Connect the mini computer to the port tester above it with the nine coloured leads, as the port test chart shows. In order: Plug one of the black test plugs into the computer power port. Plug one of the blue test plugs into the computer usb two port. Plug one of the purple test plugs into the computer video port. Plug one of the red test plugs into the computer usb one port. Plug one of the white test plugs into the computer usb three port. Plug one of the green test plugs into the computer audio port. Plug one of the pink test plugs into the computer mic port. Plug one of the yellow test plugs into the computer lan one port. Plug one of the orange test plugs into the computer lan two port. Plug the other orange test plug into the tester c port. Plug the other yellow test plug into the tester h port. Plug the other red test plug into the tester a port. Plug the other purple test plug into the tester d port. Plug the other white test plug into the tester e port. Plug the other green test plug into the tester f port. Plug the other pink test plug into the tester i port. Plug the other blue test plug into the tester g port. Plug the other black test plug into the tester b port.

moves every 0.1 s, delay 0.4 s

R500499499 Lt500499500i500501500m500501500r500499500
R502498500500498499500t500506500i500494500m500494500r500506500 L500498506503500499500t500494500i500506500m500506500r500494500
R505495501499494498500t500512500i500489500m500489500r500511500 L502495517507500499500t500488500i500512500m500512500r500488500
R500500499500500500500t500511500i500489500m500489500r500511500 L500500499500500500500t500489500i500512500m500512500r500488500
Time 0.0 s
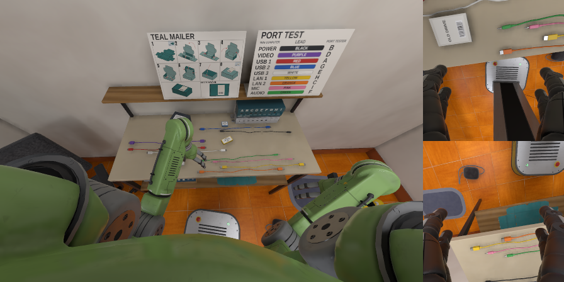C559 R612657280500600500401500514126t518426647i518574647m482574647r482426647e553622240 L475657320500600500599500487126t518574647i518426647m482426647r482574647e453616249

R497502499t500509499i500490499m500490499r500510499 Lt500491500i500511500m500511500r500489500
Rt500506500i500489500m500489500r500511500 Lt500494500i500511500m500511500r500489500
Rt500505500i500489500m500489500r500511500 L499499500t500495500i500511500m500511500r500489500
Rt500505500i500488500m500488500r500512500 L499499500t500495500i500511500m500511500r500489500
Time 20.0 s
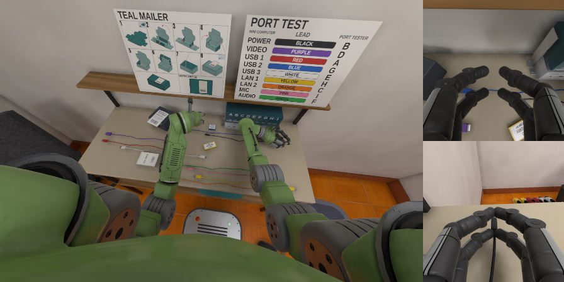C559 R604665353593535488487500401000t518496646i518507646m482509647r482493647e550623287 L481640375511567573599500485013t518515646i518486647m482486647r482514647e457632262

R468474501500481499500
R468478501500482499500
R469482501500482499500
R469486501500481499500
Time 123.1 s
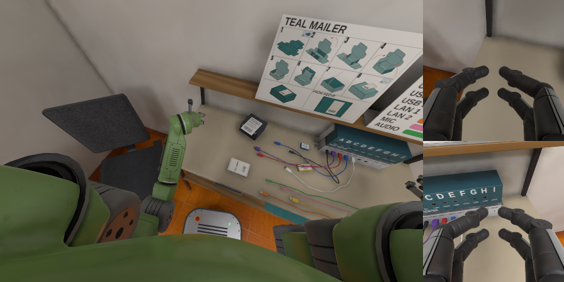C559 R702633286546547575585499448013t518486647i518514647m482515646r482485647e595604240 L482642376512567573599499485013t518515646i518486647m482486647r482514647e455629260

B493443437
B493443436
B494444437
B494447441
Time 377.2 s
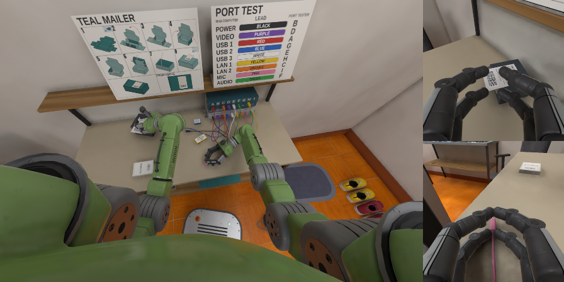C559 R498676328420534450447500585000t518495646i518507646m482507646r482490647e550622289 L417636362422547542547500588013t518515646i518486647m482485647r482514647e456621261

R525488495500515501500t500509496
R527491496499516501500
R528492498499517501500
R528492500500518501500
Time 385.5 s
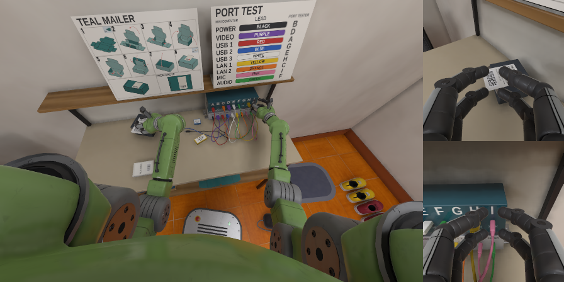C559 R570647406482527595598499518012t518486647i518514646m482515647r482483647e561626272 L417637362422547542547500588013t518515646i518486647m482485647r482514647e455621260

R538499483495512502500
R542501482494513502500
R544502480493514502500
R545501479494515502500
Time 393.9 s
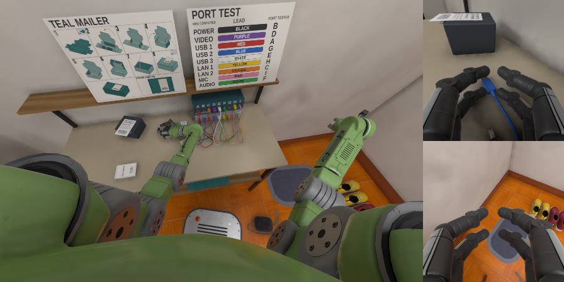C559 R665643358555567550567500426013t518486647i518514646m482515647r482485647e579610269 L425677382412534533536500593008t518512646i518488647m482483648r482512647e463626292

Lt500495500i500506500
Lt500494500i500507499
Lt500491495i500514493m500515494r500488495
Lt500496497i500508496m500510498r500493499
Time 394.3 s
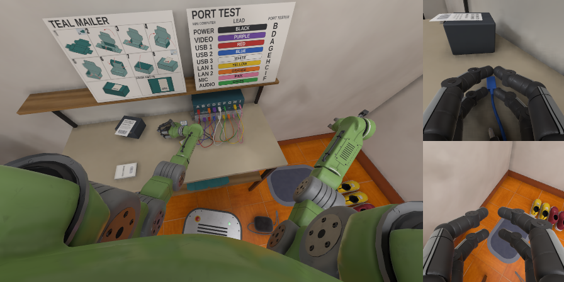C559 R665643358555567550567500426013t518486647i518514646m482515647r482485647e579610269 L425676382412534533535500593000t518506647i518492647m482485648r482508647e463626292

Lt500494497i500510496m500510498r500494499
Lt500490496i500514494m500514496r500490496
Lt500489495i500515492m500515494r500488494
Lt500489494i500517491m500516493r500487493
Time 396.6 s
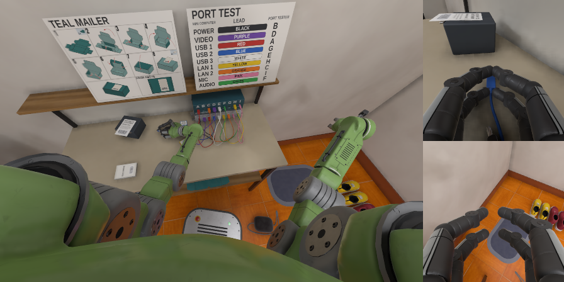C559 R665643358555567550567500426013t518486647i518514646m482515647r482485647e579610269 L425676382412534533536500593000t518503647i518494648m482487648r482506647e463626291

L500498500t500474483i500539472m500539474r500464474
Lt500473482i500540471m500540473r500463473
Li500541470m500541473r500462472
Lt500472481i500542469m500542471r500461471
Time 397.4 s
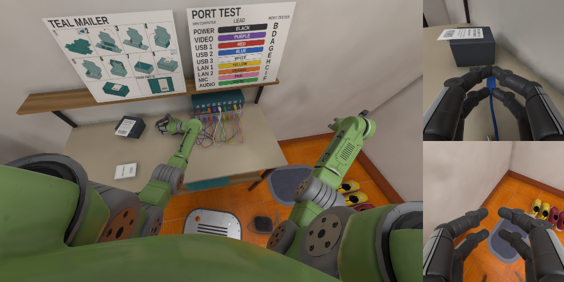C559 R666643357555567550567500426013t518486647i518514646m482515647r482485647e579610269 L425666381412534533536500593000t518503646i518494648m482487647r482506647e463625288

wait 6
L502489494500502500500
L507477487500503500500
L512469479500504500500
L517465473500506500500
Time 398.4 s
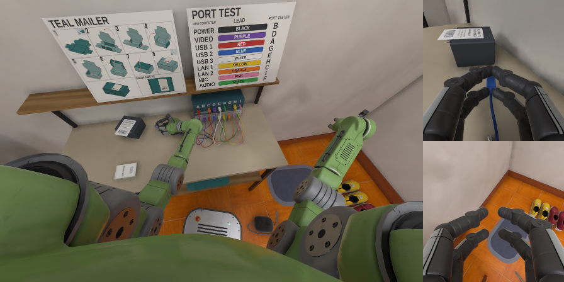C559 R666643357555567550567500426013t518486647i518514646m482515647r482485647e579610269 L425666381412534533535500593000t518503646i518494648m482487647r482506647e463625288

L522468468500507500500
L527474464500507501500
L530483462500506501500
L533490461500506500500
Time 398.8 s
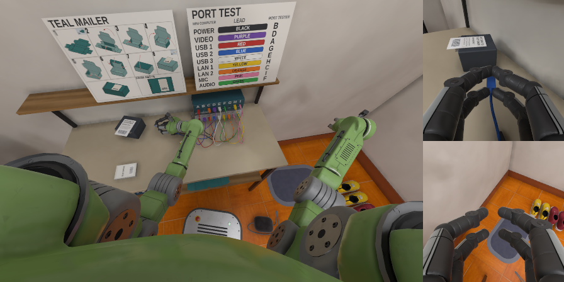C559 R666643357555567550567500426013t518486647i518514646m482515647r482485647e579610269 L430656375414535538541500591000t518503646i518494648m482487647r482506647e462625279

L534494461500506500500
L535497461500507501500
L537498464500507501500
L539499467500508500500
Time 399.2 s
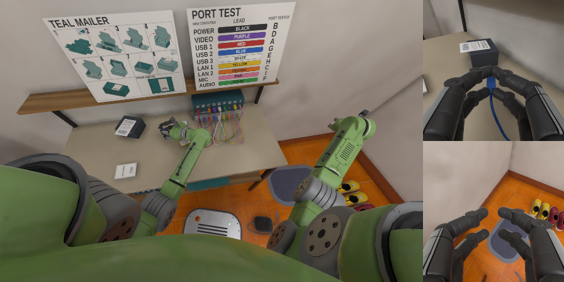C559 R666643358555567550567500426013t518486647i518514646m482515647r482485647e579610269 L442646360419535548551500586000t518503646i518494648m482487647r482506647e459625262

Re500501500 L543500471500509500500e495493497
L545500475500510500500
L547501480500511500500
L549502484500512500500
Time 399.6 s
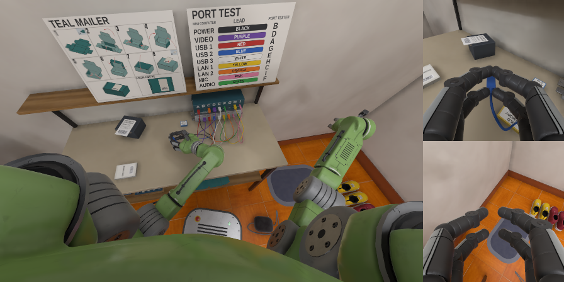C559 R666643358555567550567500426013t518486647i518514646m482515647r482485647e579610270 L459644344426534557561500579000t518503646i518494648m482487647r482506647e454623252

L550501488500512500500
L551501491500512500500
L551500498500513499500
L550499506499514499500
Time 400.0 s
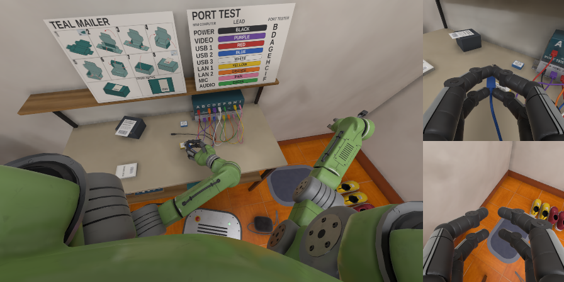C559 R666644358555567550567500426013t518486647i518514646m482515647r482485647e579611270 L477645335435534568572500570000t518503646i518494648m482487647r482506647e453622252

L548498515499514499500
L545497522500513499500
L542497527500513499500
L540496529500513500500
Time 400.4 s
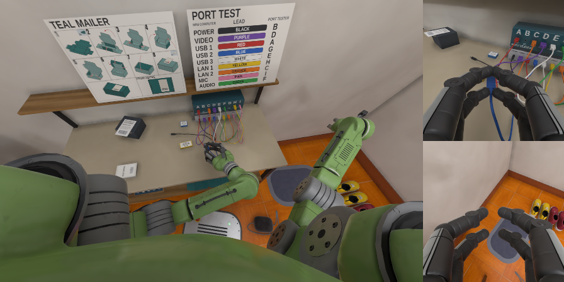C559 R665644358555567550567500426013t518486647i518514646m482515647r482485647e579611270 L503645332450534580585500553000t518503646i518494648m482487647r482506647e460622255

L534496528500511499500
L527497527500509499500
L517498533500508499500
L509498540500506499500
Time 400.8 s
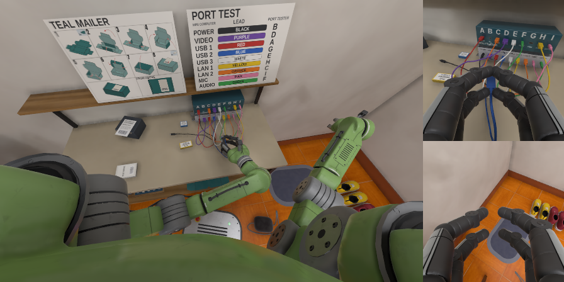C559 R665644358555567550567500426013t518486647i518514646m482515647r482485647e579611269 L522644343465534587593500537000t518503646i518494648m482487647r482506647e471623259

L503499547500505499500
L501499550500506500500
L499499548500506500500
L497500544500505499500
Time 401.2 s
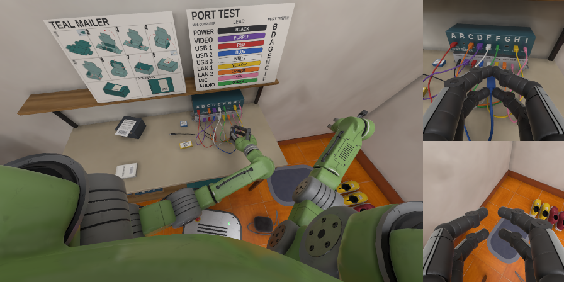C559 R665644358555567550567500426013t518486647i518514646m482515647r482485647e579611269 L533643357475534591597500526000t518503646i518494648m482487647r482506647e479623265

L496505534
L495511524501502499500
L496515516
L497516510
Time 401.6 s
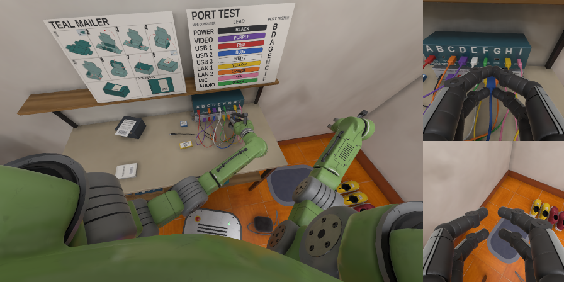C559 R665644358555567550567500426013t518486647i518514646m482515647r482485647e579611269 L534643378481534592598501520000t518503646i518494648m482487647r482506647e483621273

L498510505500501500500
hold
L499499499
hold
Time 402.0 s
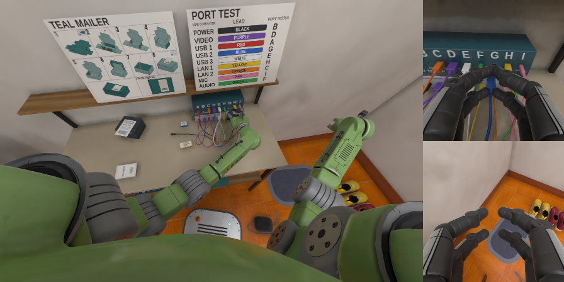C559 R665644357555567550567500426013t518486647i518514646m482515647r482485647e579611269 L533647388483534593598500518000t518503646i518494648m482487647r482506647e485621279

hold
hold
hold
R499499499
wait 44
L499500508
L499500517
L498500518
L497500514
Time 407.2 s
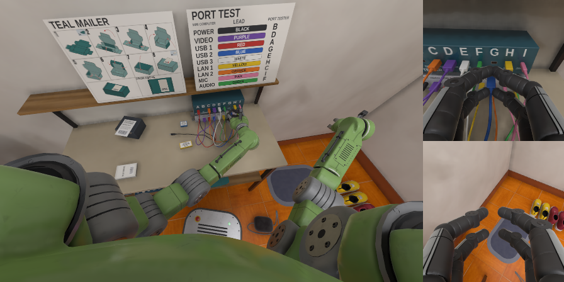C559 R665644357555567550567500426013t518486647i518514646m482515647r482485647e579611269 L532650389484534593599500517000t518503646i518494648m482487647r482506647e485622280

L497499509
L497498506
L498499503
L499499502
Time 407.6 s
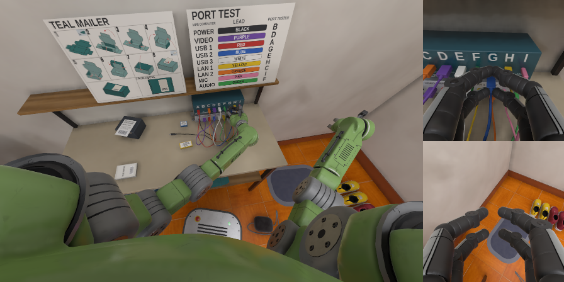C559 R665644357555567550567500426013t518486647i518514646m482515647r482485647e579611269 L532650395484534593598500517000t518503646i518494648m482487647r482506647e487620284

L501499502
L503498502
L501498503
L498499503
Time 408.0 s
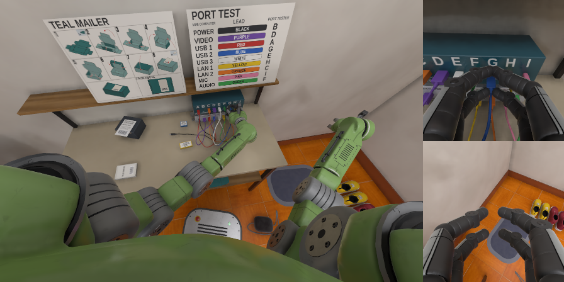C559 R665644357555567550567500426013t518486647i518514646m482515647r482485647e579611269 L532650399484534593599500517000t518503646i518494648m482487647r482506647e488619286

L497499505
L496499508
L496498510
L496498511
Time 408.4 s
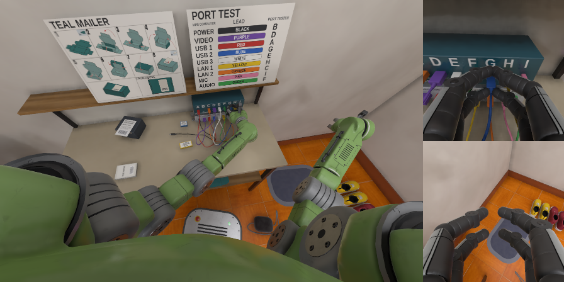C559 R665644358555567550567500426013t518486647i518514646m482515647r482485647e579611269 L533650399483534592598500518000t518503646i518494648m482487647r482506647e489618287

L496499510m500544469
hold
L498499503
L499500500
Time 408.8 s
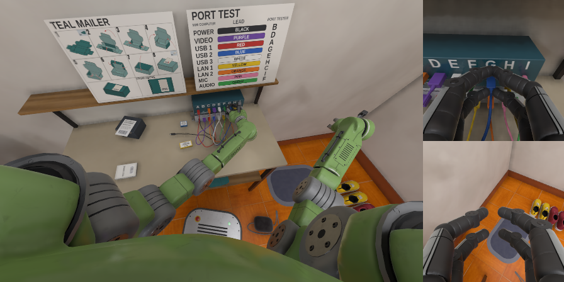C558 R665644358555567550567500426013t518486647i518514646m482515647r482485647e579611270 L532650401484535592598500517000t518503646i518494648m482487647r482506647e489618289

hold
hold
hold
hold
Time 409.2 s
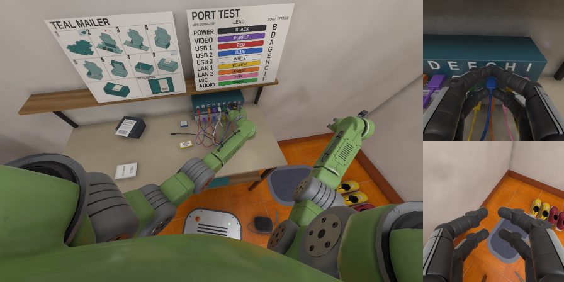C558 R665644358555567550567500426013t518486647i518514646m482515647r482485647e579611270 L532650402484535592598500517000t518503646i518494648m482487647r482506647e489618289

hold
hold
hold
hold
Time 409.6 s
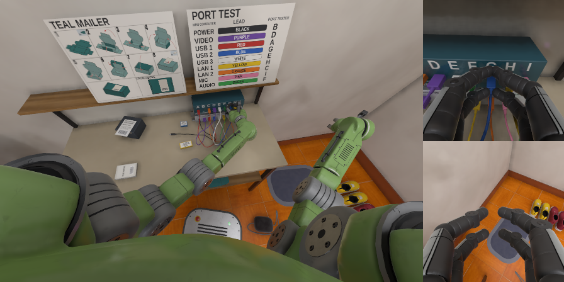C559 R665644358555567550567500426013t518486647i518514646m482515647r482485647e579611269 L532650401484534592598500517000t518503646i518494648m482487647r482506647e489618288

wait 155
L499499499
hold
hold
hold
Lt500471480i500543467m500543470r500460469
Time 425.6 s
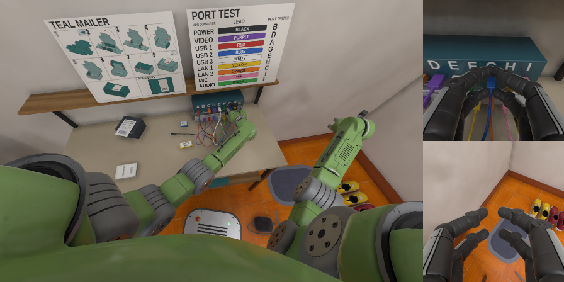C559 R665644358555567550567500426013t518486647i518514646m482515647r482485647e579611269 L532650401484534593598500517000t518503646i518494648m482488647r482506647e489618288

Lt500481487i500532478m500533480r500471480
Lt500499496i500509493m500513493r500492494
Lt500511500i500493499m500499499r500507499
Lt500510501i500491500m500498499r500509500
Lm500497500r500510501
Lr500509501
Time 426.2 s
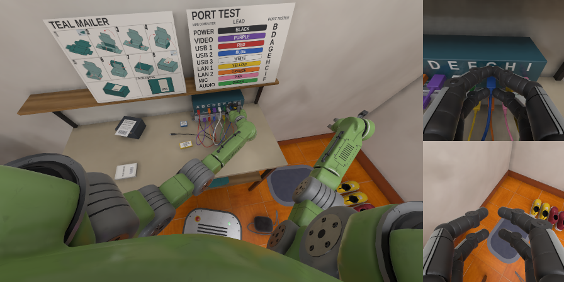C559 R665644357555567550567500426013t518486647i518514646m482515647r482485647e579611269 L532650401484534593599500517000t518504646i518494647m482488647r482506647e488618288

Lm500499500
Lr500505501
hold
L499499499
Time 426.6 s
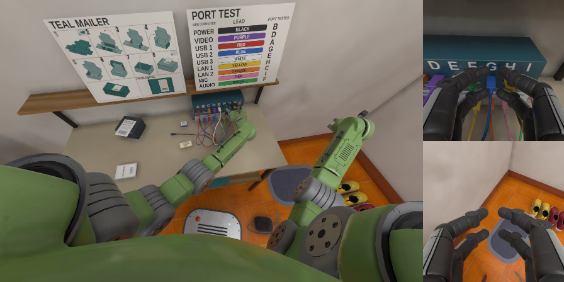C559 R665644357555567550567500426013t518486647i518514646m482515647r482485647e579611269 L532650401484534593599500517012t518514647i518486647m482486646r482513646e489618288

L500495495
L502488489r500502501
L502479482r500500501
L501472477r500497500
L496473479500498500500
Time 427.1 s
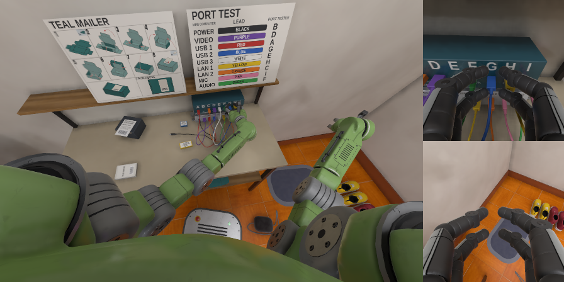C559 R665644357555567550567500426013t518486647i518514646m482515647r482485647e579611269 L532650401484534593599500517013t518514647i518485647m482485646r482516646e488618288

L488478483500495500500r500497499
L475483488500490500500
L463488491500486500500
L454491492500484500500
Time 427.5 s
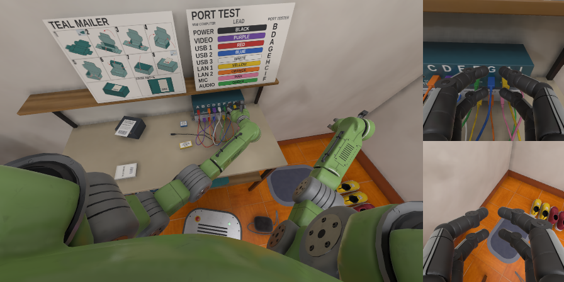C559 R665644357555567550567500426013t518486647i518514646m482515647r482485647e579611269 L533642394484534593599500517013t518514647i518485647m482485646r482517647e486618283

L450493492500483500500
L448497491500482501500
L448500491500481501500
L448504491500481500500
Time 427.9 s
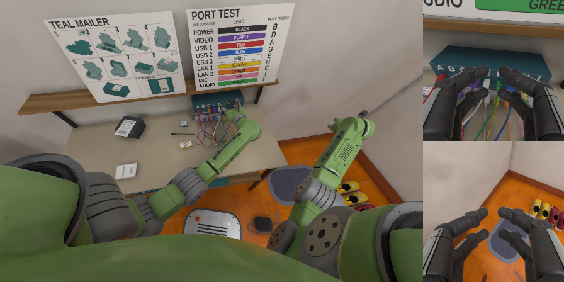C559 R665644357555567550567500426013t518486647i518514646m482515647r482485647e579611269 L520634388470535589595500532013t518515647i518485647m482485646r482515646e483618279

L448508491500481500500
L449511492500481501500
L450514492500482501500
L451518492500483500500
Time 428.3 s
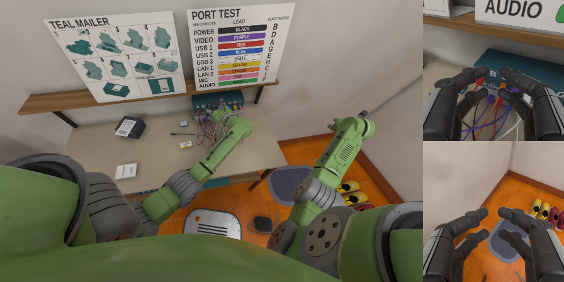C559 R665644357555567550567500426013t518486647i518514646m482515647r482485647e579611269 L498633384449535579584500555013t518515647i518485647m482485646r482515646e479619278

L452521491500483500500
L453522492500483501500
L455524493500484500500
L460525493500486500500
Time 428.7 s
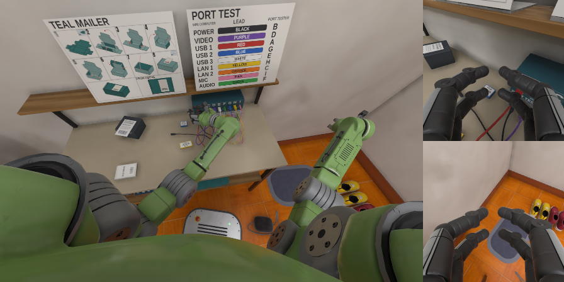C559 R665644357555567550567500426013t518486647i518514646m482515647r482485647e579611269 L476639380430535563567500574013t518515647i518485647m482485646r482515646e474620279

L465523494500488500500
L473517495500491500500
L482511496500494500500
L491506497
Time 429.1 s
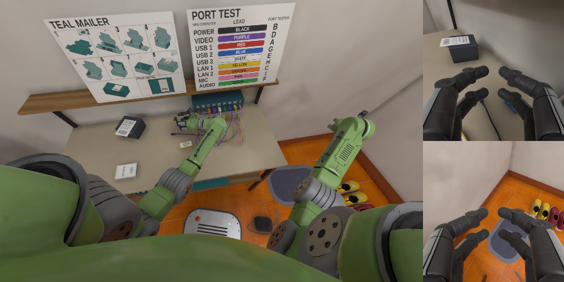C559 R665644357555567550567500426013t518486647i518514646m482515647r482485647e579611269 L456650377417535544547500588013t518515647i518485647m482485646r482515646e471622281

hold
hold
L499501500
L499512501501499500500t500502500i500498500m500498500r500502500
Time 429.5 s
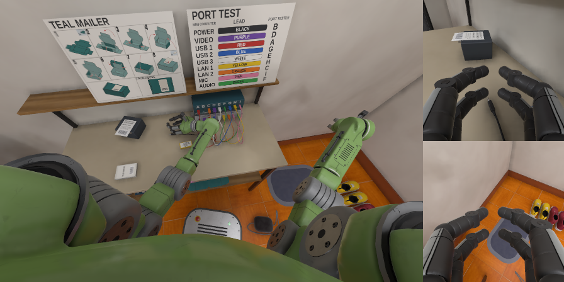C559 R666644357555567550567500426013t518486647i518514646m482515647r482485647e579611269 L446656375412535534536500593013t518515647i518485647m482485646r482515646e469623284

L500525502
L500533503500499500500m500499500
L500535503500499500500
L500529501
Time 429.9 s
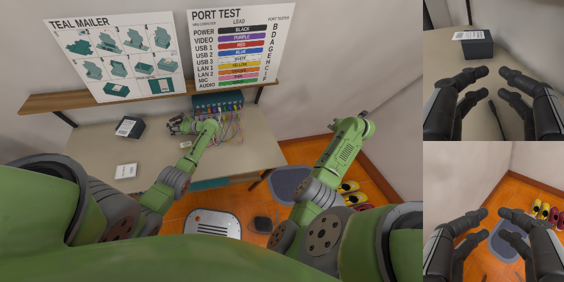C559 R666644357555567550567500426013t518486647i518514646m482515647r482485647e579611269 L446658375412534534536500593013t518515647i518485647m482485646r482515646e469624284

L499521499
L499513499
L499508499500500499500
hold
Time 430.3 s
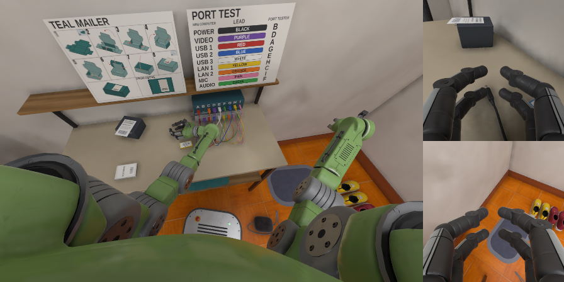C559 R666644357555567550567500426013t518486647i518514646m482515647r482485647e579611269 L446672376411533532534500594017t518516647i518484647m482484646r482516646e471625289

hold
Lt500496500i500503500m500502500r500498500
Lt500494500i500506500m500505500r500496500
L500501499t500494500r500495500
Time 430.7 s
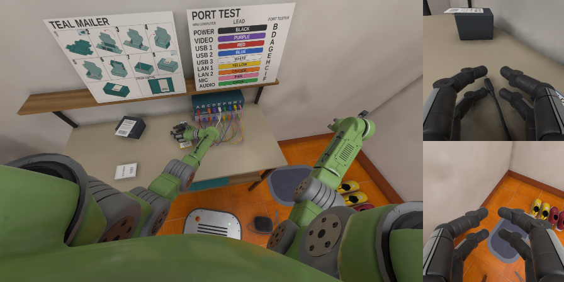C559 R666644357555567550567500426013t518486647i518514646m482515647r482485647e579611269 L446677377411534532534500594017t518516647i518484647m482484646r482516646e472626292

Lt500494500i500506500m500505500r500495500
L499501499t500494499i500506499m500507499r500495500
Lt500494500i500506500m500507499r500495500
Li500505500m500507499r500495500
Lt500495500i500505500m500507499r500495500
